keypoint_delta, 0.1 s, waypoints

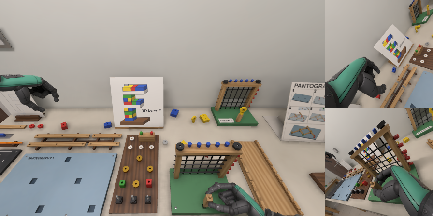R 155 500 147, -96 27 0, 2 5 100, 13, tips 16 32 124, 24 59 125, 7 60 125, -10 43 56, -22 42 51. L -398 293 376, 6 99 13, -43 14 -89, 23, tips 16 -20 124, 15 -73 126, 6 -43 74, -10 -40 66, -21 -39 60. Base. Head 0 35. Camera 1354, 0 64 77, 100 0 0

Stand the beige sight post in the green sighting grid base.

R502506502501499508499498483t501515495i498493497m500493497r500500499l501499501 L500500500499500496502499504t500501499i500500500m500500500r500500500l500500500 B500499500 E504501
